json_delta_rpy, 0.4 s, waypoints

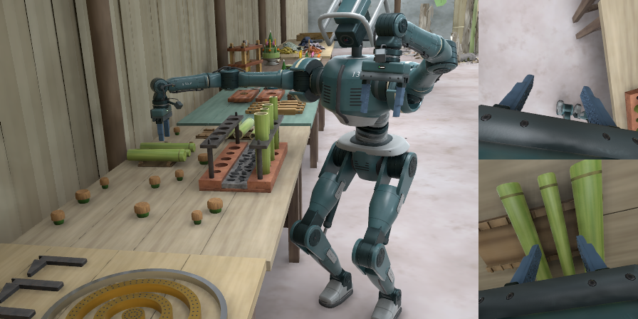R 474 -634 843, 0 0 -100, 86 50 0, 58. L 585 379 1074, 18 -2 -98, 3 -100 2, 77. Base. Camera 1745 952 1350, -70 -65 -30, -67 74 -5

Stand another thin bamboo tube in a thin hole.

{"right": {"position": {"x": 1.5, "y": 1.3, "z": -14.0}, "grip": 0.36}, "left": {"position": {"x": 0.6, "y": 0.0, "z": 0.3}, "rotation": {"roll": 0.1, "pitch": -0.1, "yaw": -0.6}}, "base": {"forward": 0.0, "left": -0.1, "turn_left": 0.0}}
